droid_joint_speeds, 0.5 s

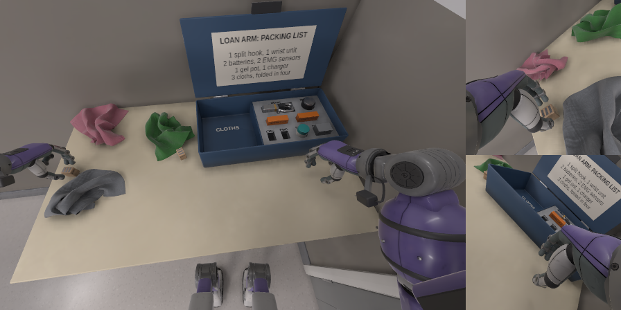R joints 11 22 15 138 40 -87 -14, 359 -235 843, 1 0 -100, 90 43 1, 38, tips 15 20 125, 24 74 125, 6 73 126, -10 40 66. L joints 82 96 -96 96 93 -13 -4, 388 515 801, 0 0 -100, -100 2 0, 34, tips 15 -22 125, 24 -71 125, 7 -71 125, -10 -40 66. Torso joints 421. Base. Head 0 60. Camera 157 0 1285, 50 0 -87, 0 -100 0

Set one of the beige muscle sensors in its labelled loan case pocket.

[0.00, 0.00, 0.00, 0.00, 0.00, 0.00, 0.00, 0.60, 0.000, 0.000, 0.000, 0.000, 0.000, 0.000, 0.000, 0.000, 0.000, 0.000, 0.000, 0.000, -0.03, -0.04, -0.02, -0.04, 0.02, 0.05, -0.02, 0.67, 0.000, -0.006, 0.001, 0.000, 0.004, 0.000, 0.000, 0.005, 0.000, 0.000, 0.000, 0.000, 0.000, 0.000, 0.000, 0.000, 0.00, 0.00]
